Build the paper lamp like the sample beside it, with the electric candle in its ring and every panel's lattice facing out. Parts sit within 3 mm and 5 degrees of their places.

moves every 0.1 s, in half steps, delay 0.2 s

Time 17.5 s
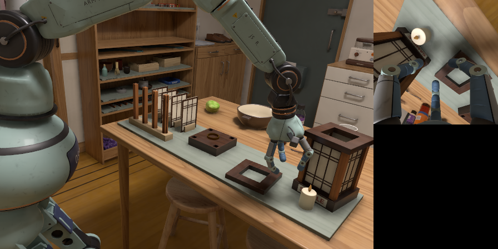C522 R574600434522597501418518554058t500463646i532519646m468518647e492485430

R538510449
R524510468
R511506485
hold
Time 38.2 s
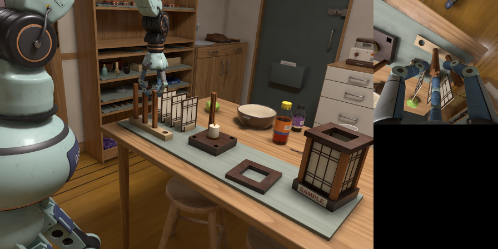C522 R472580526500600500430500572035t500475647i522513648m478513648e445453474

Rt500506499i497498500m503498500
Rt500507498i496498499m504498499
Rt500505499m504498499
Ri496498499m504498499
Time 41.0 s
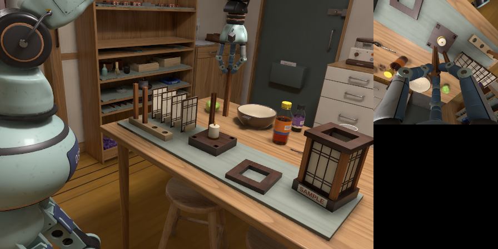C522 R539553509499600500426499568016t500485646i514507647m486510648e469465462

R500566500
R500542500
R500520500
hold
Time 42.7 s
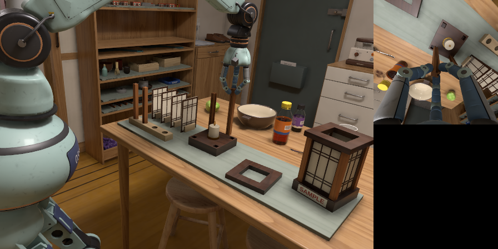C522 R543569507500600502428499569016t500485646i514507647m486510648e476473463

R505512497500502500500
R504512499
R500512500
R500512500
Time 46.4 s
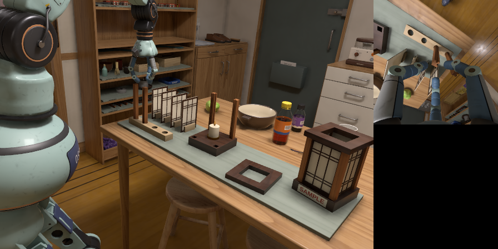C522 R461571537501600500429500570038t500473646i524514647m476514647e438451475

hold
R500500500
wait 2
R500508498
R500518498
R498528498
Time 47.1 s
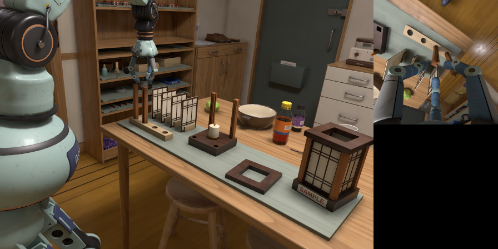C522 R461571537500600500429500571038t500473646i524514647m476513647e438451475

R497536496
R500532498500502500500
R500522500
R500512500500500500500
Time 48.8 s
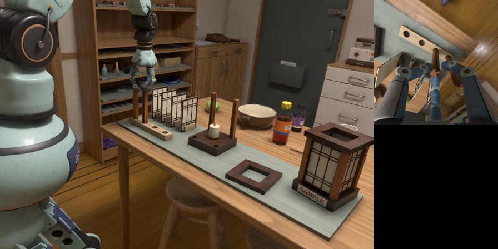C522 R461580536500600500430500571024t500483647i519511648m482510648e440455479

Ri495497498m504498499
R500498500i495498499m504498499
R500486500i495498498m504498499
R500474500t500501500i494498498m505498499
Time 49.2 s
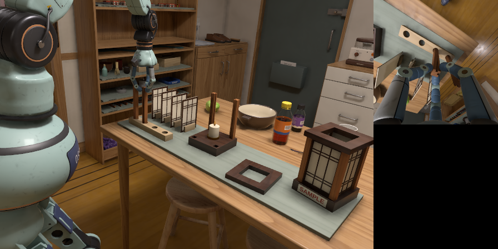C522 R461580536500600500430500571017t500484647i515508648m486508647e440455479

R502460500500502500500i493498497m506498498
R507450494500504500500t500502499m507498497
R525454483500514500500t500503498m507499497
R546466468500526500500t500504498i493499497
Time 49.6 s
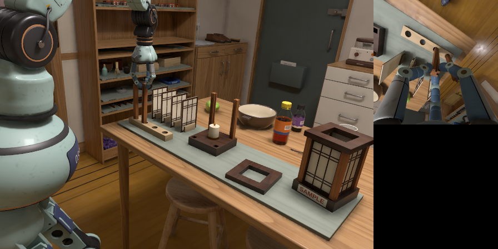C522 R461575536500600500430500571016t500484647i514508648m486507648e439452477

R562478456500536500500
R573486448500546500500
R573492448500550500500
R573496448500554500500
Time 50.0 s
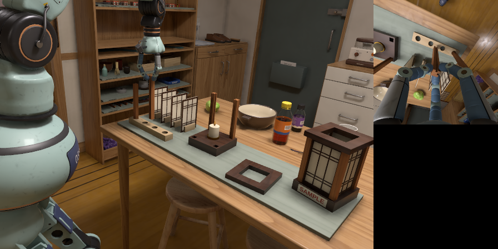C522 R470567530500600501444500583015t500485646i514508648m486508648e441448469

R571498450498556500500
R569498451498556498500
R567500451500556498500
R568500453500556498500
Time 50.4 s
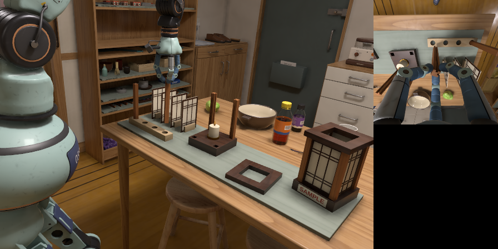C522 R484566520500600501475499597015t500485646i514508648m486508648e447448464

R568500453500556500500
R569502451500556500500
R573504448500554498500
R573504448500552498500
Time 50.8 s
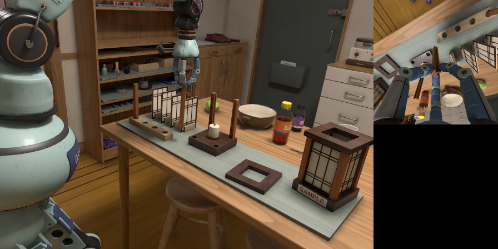C522 R501566509500600500523500597015t500485646i514508648m486508648e452450460

R569506451500544498500
R564510454500534500500
R546510468500522500500
R528510480500514498500
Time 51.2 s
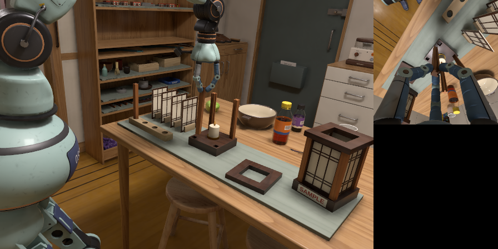C522 R516566499500600500555500584015t500485646i514509648m486508648e460453456

R512506491
hold
hold
hold
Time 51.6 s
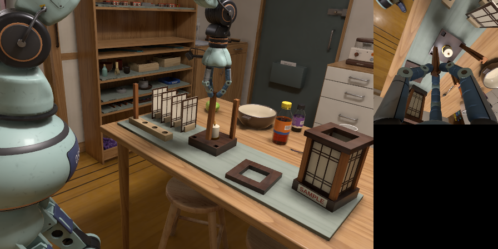C522 R525569493500600500567500574015t500485646i514509648m486508648e464456455

hold
hold
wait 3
R509500492500504500500
R517502482500506498500
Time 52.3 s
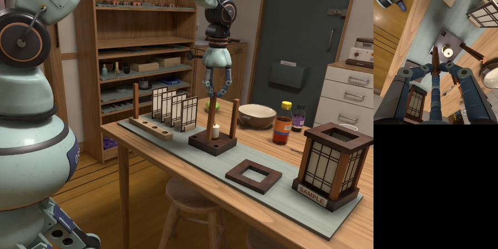C522 R525569493500600500567500574015t500485646i514509648m486508648e464456455

R520502477502508498500
R520504479502508498500
R515508485500506498500
R510512490500504498500
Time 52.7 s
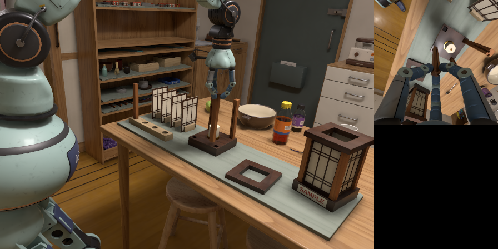C522 R528569489501600501571498571015t500485646i514509648m486508648e465456454

R505514495
R502512498
R500512500
R500512500
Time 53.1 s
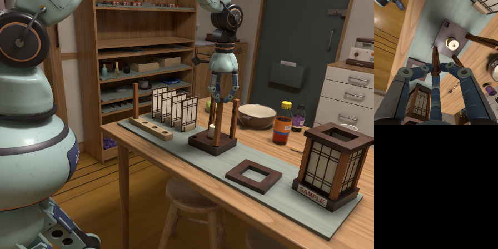C522 R530572487502600501572498569015t500485646i514509648m486508648e466457453

R500518500
R500522500
R500524500
R500522500
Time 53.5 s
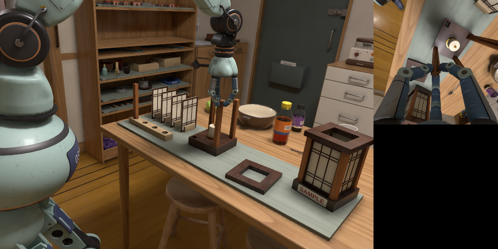C522 R530575487503600501572498569015t500485646i514509648m486508648e468459454

R500514500
hold
hold
Rt500499500i496499499m503499499
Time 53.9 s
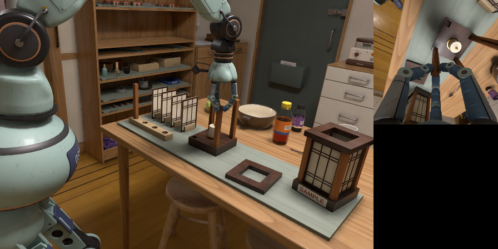C522 R530579487503600501572498569015t500485646i514508647m486508648e469461455

R500500500t500499500i499500500m501500500
R500488500t500498500i502501500m498501500
R498474502t500496500i504502500m496502500
R491460506t500490500i509505499m490506499
R481456514t500490500i509505499
R454464536i506504499m494504499
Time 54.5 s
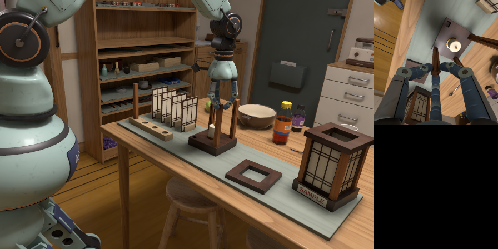C522 R530577487503600501572498569018t500484646i515509648m485508648e468459454

R428476558i503501500
R411486574500500502500
R402492580
R400496580500498502500
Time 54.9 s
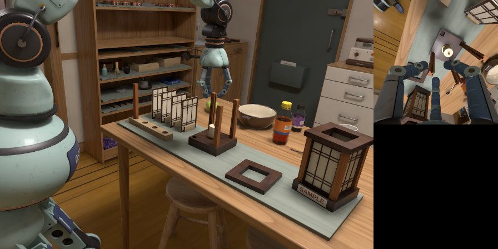C522 R520568495503600501572498569038t500473646i524514647m477514647e461453455

R400500578i499500500
R398502581
R398504581
R401504582501498504500
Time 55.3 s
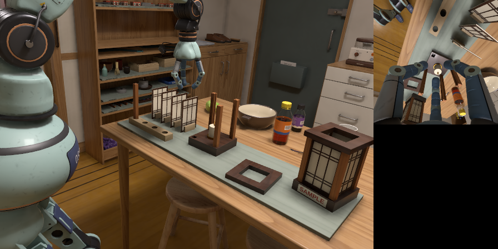C522 R499567512502600500572498570038t500473646i524513647m476514647e451450462

R401504582
R398506581
R400508578
R409510572
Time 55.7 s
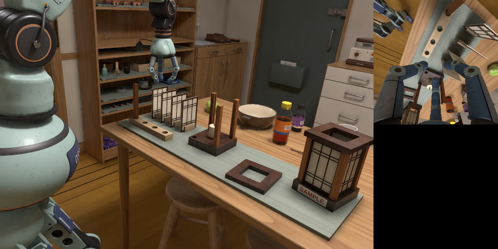C522 R476568529501600500571499570038t500473646i523513647m476514647e443450470

R420510566
R444512546500498502500
R467512527
R486508511
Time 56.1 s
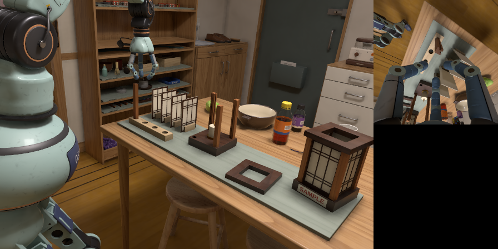C522 R456570545501600500571500570038t500473646i523513647m476514647e436453479

R496502503
hold
hold
hold
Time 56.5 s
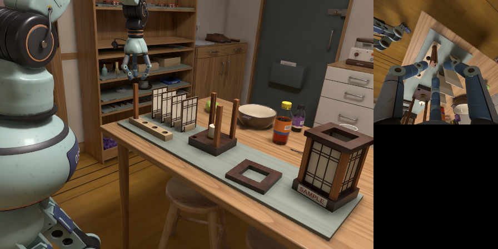C522 R451572548500600500571500571038t500473646i523513647m476514647e434455482

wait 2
R500508498
R499518496500502500500
R499530496
R499538496
R500534498
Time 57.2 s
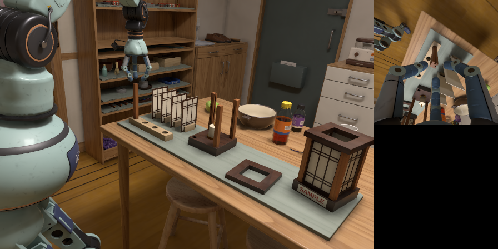C522 R451573548500600500571500571038t500473646i523513647m476514647e434455483

R500524500
R500514500
hold
hold
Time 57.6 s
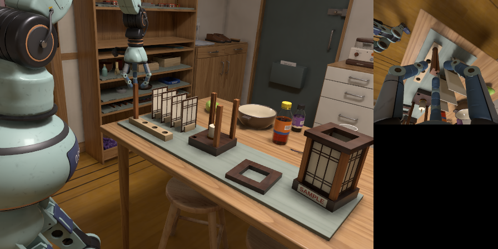C522 R451580547500600500571500570038t500473646i523513647m476514647e436458486

hold
Rt500503502i497499501m502498501
Rt500503502
Rt500503501
Rt500505500i498498501m503499501
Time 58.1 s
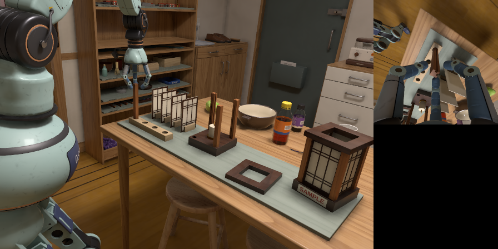C522 R451581547500600500571500570037t500474647i523513647m477514647e436458486

Rt500506499i498498500
Ri497498500m503499500
Rt500505499i496498500m503498500
Ri496498500m503498500
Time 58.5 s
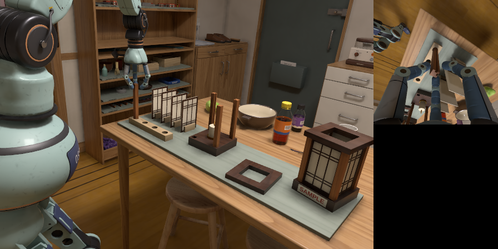C522 R451581547500600500571500570028t500480647i520511648m480512648e436458486

Ri496498500m503498500
Ri495497499m504498499
Ri496497498m504498499
Rm504497499
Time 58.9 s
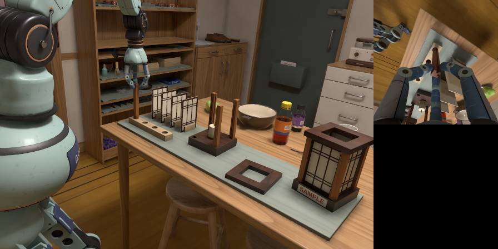C522 R451581547500600500571500570021t500484647i516509648m482510648e436458486

R500498500i496498498m504498499
R500486500t500501500i494498498m505498499
R500474500t500502500m506498498
R502460498500502500500t500503499i494499497
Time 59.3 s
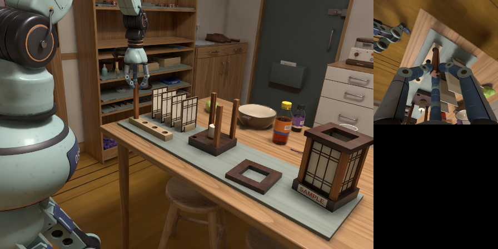C522 R451580547500600500571500570017t500484647i514507647m485508648e436458486

R505452495500504500500t500504499i493499497m507498497
R519454482500512500500t500504498
R537466464500524500500
R552478448500538500500
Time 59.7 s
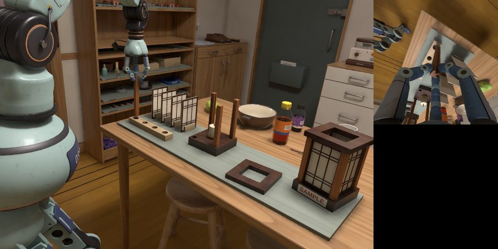C522 R452572546500600500573500568016t500485647i513507647m485508648e435454482

R561484440500546500500
R563490440500552500500
R561496442500554500500
R560498445500556500500
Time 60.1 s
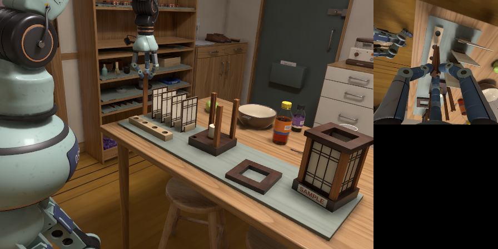C522 R464567535500600500590500544015t500485646i513508647m485509648e438449473

R558498445498556500500
R556498445498556500500
R556502445500556498500
R558502445500556498500
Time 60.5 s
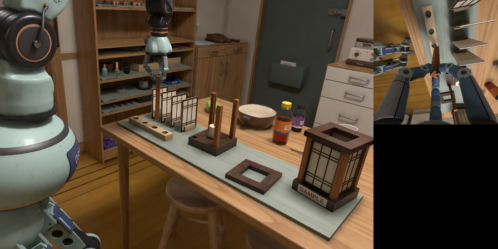C522 R477566523499600500600501503015t500485646i513508647m485509648e442448467

R559502443500556500500
R561502442500552500500
R561504440500550498500
R559506443500544498500
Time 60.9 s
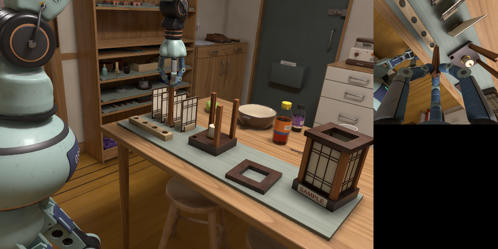C522 R488567513499600500594501466015t500485646i513508647m485509648e447447461

R553508450500534498500
R537510464498522500500
R522512477498512500500
R510508490500506498500
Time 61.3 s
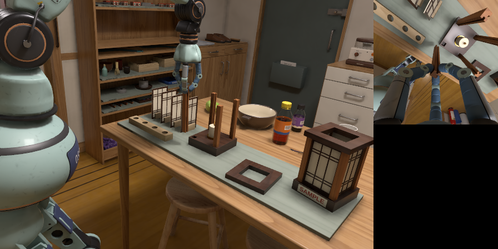C522 R502568500500600501577500436015t500485646i513508647m485509648e452448457

R504502497500502498500
hold
hold
hold
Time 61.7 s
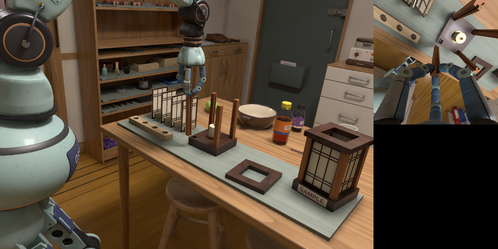C522 R504570498500600500574500433015t500485646i513508647m485509648e454449456

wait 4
R508500507498496502500
R517500515496494503500
R525502521495492503500
R527502523495490503500
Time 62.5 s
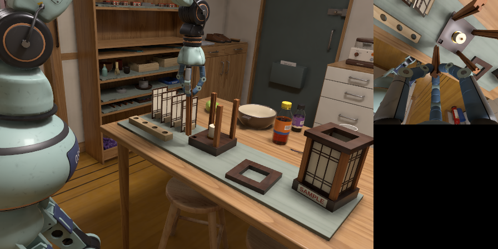C522 R505569498500600499575500434015t500485646i513508647m485509648e455450457

R525504519496490503500
R517506515498494502500
R510508510498496502500
R507510505
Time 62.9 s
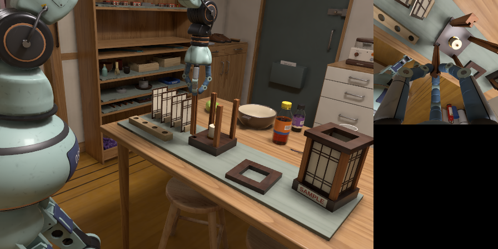C522 R510570503497600496579500439015t500485646i513508647m485509648e459454461

R504512501
R500510500
R500510500
R500512500
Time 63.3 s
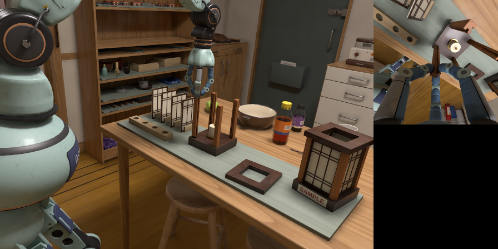C522 R512572504496600495580500440015t500485646i513508647m485509648e461457462

R500518500
R500522500
R500524500
R500520500
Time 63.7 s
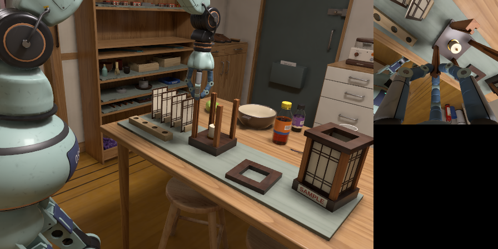C522 R512575504496600495580500440015t500485646i513508647m485509648e462458463

R500512500
hold
hold
Rt500499500i495499498m505498498
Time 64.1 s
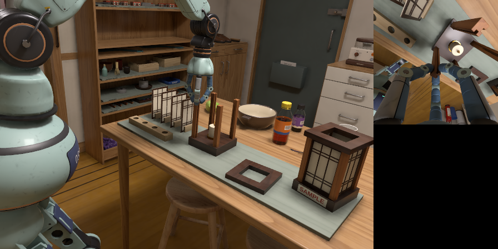C522 R512579504496600495580500440015t500485646i513508647m485509648e463460464

R500498500t500499500i498500499m502499499
R500488500i501501500m499501500
R500474502t500498500i503502500m497502500
R499460506t500496500i504503500m496503500
R499454513t500489500i511506500m491506499
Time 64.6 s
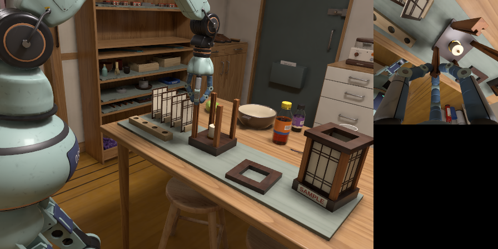C522 R512579504496600495580500440017t500484647i513508647m484508648e463460464

R494468538500504500500t500491500i509505500m493504499
R490490568502508498500i506503500m496503499
R489514592503512495500
R487530605505516495500t500499500
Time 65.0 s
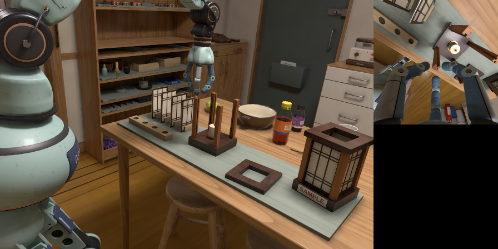C522 R511570508497600495580500439034t500475647i521513647m477513647e460457464

R488536601505516497500
R489538586505512497500
R492534557505506497500
R496524531504504499500
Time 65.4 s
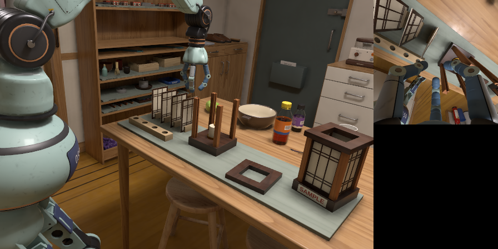C522 R508575529499600498573499431038t500473647i523514647m476514647e460466475

R498512511502502500500
hold
R500500500
hold
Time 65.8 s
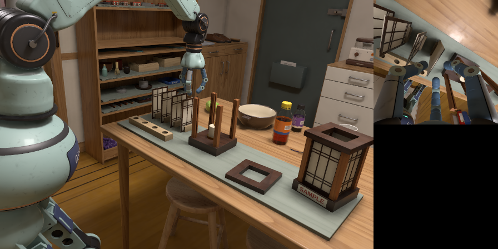C522 R507580537500600500570500429038t500473647i523514647m476514647e461471480

hold
hold
hold
hold
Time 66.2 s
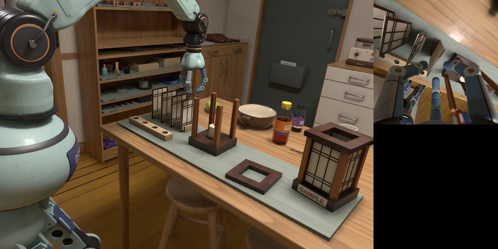C522 R507580537500600500570500429038t500473647i523514647m476514647e461471480

hold
R500508500t500502500i497498499m503498499
R498518500t500506498i492495497m508495497
R498530498t500502499i497498499m503498499
R498534498t500506498i493496497m507496497
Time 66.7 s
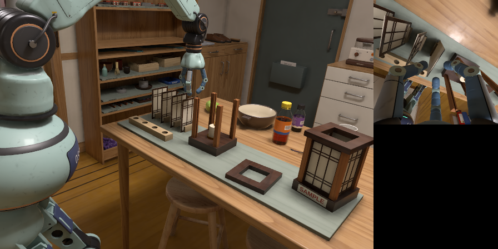C522 R507580537500600500570500429038t500473647i523514647m476514647e461471480

R500530500t500500501i500500501m500500501
R500522500t500504499i496497498m505497498
R500512500t500497501i505502502m496502502
Rt500498501
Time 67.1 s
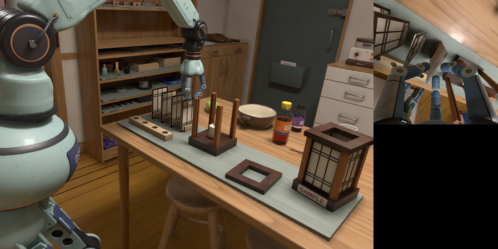C522 R507587537500600500570500429024t500479645i516510645m483510645e462474482

Ri505503502
hold
Rt500505500i496498500m504498500
Ri496498500m504498500
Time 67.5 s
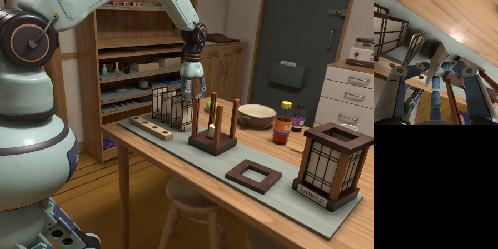C522 R507589537500600500570500429031t500476646i520512646m480512646e463475482

Rt500505500i496498500
Rt500505500i496498500m504498500
Rt500505500i496498500m504498500
Rt500505500i496498500m504498500
